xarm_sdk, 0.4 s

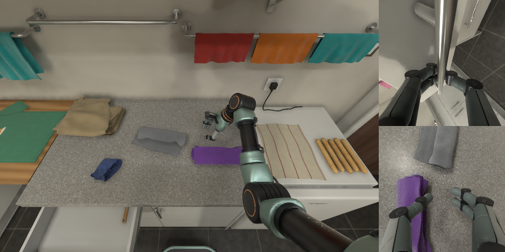R 606 -78 249, 16 45 -88, 98 0 18, 34, tips 0 -26 145, 12 25 147, -12 26 147. L 103 442 26, 68 50 -54, -62 1 -78, 0, tips 0 2 140, 12 0 143, -12 -4 144. Base. Head 0 50. Camera 130 2 868, 64 0 -77, 0 -100 0
right.set_servo_cartesian([606.2, -78.1, 249.4, 168.7, -26.6, 95.2])
right.set_gripper_position(231)
right.move_thumb(0.0, -26.1, 145.4)
right.move_index(11.5, 25.1, 146.6)
right.move_middle(-11.5, 25.5, 146.6)
left.set_servo_cartesian([103.2, 441.6, 26.4, -124.4, 18.4, -66.0])
left.set_gripper_position(0)
left.move_thumb(0.0, 2.4, 140.1)
left.move_index(11.5, -0.2, 142.8)
left.move_middle(-11.5, -3.8, 143.8)
base.move(0.0, 0.0, 0.0)
head.move(0.0, 50.4)

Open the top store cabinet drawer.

right.set_servo_cartesian([605.5, -78.6, 249.8, 168.6, -26.7, 95.3])
right.move_thumb(0.0, -25.8, 145.6)
right.move_index(11.5, 25.2, 146.6)
right.move_middle(-11.5, 25.2, 146.5)
left.set_servo_cartesian([80.7, 441.6, 28.2, -128.1, 19.7, -66.9])
left.move_thumb(0.0, -16.5, 129.3)
left.move_index(11.5, 14.1, 134.2)
left.move_middle(-11.5, 11.8, 134.5)
